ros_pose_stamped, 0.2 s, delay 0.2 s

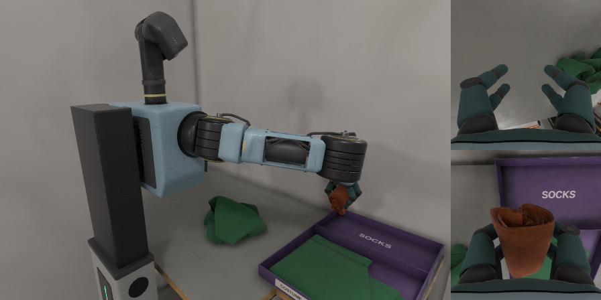R 536 -366 145, 18 0 -98, -4 -100 -1, 23, tips 18 -20 131, 19 19 131, -19 19 131, -19 -19 131. L 397 277 136, 1 -26 -97, 3 -96 26, 56, tips 18 36 131, 19 -36 131, -19 -36 131, -19 36 131. Base. Camera -324 -684 574, 66 70 -27, 72 -69 -3
right_pose: {position: {x: 0.5359, y: -0.3657, z: 0.1448}, orientation: {x: -0.996, y: 0.021, z: -0.089, w: 0.001}}
right_gripper: {position: 0.0232}
right_thumb: {thumb_x: 0.0183, thumb_y: -0.0203, thumb_z: 0.1314}
right_index: {index_x: 0.0186, index_y: 0.0191, index_z: 0.1311}
right_middle: {middle_x: -0.0186, middle_y: 0.0191, middle_z: 0.1308}
right_ring: {ring_x: -0.0186, ring_y: -0.0185, ring_z: 0.1311}
left_pose: {position: {x: 0.3965, y: 0.2766, z: 0.1363}, orientation: {x: 0.991, y: 0.016, z: 0.003, w: 0.132}}
left_gripper: {position: 0.0557}
left_thumb: {thumb_x: 0.0184, thumb_y: 0.0361, thumb_z: 0.1312}
left_index: {index_x: 0.0186, index_y: -0.0358, index_z: 0.1312}
left_middle: {middle_x: -0.0186, middle_y: -0.0360, middle_z: 0.1310}
left_ring: {ring_x: -0.0186, ring_y: 0.0361, ring_z: 0.1311}
base: {forward: 0.0000, left: 0.0000, turn_left: 0.000}

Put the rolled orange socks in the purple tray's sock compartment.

right_pose: {position: {x: 0.5662, y: -0.4015, z: 0.1035}, orientation: {x: -0.997, y: 0.021, z: -0.075, w: -0.001}}
right_gripper: {position: 0.0222}
right_thumb: {thumb_x: 0.0183, thumb_y: -0.0204, thumb_z: 0.1313}
right_index: {index_x: 0.0186, index_y: 0.0192, index_z: 0.1316}
right_middle: {middle_x: -0.0186, middle_y: 0.0181, middle_z: 0.1308}
right_ring: {ring_x: -0.0186, ring_y: -0.0183, ring_z: 0.1303}
left_pose: {position: {x: 0.3966, y: 0.2767, z: 0.1362}, orientation: {x: 0.991, y: 0.016, z: 0.003, w: 0.132}}
left_thumb: {thumb_x: 0.0184, thumb_y: 0.0357, thumb_z: 0.1312}
left_index: {index_x: 0.0186, index_y: -0.0360, index_z: 0.1313}
left_middle: {middle_x: -0.0186, middle_y: -0.0362, middle_z: 0.1311}
